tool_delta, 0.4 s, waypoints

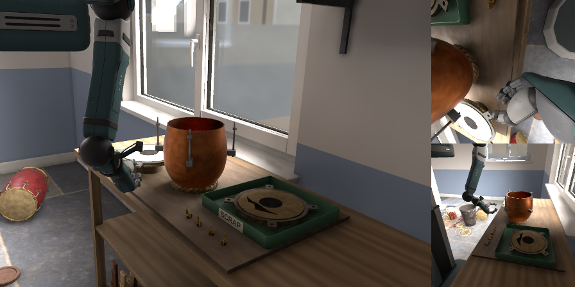R -223 404 1011, 8 5 100, 11 99 -6, 22, tips 15 28 124, 24 66 125, 6 65 125. Camera 1274, 1 30 96, 100 -4 0

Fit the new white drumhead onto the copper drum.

R477515543500493499500t500500500i500500500m500501500
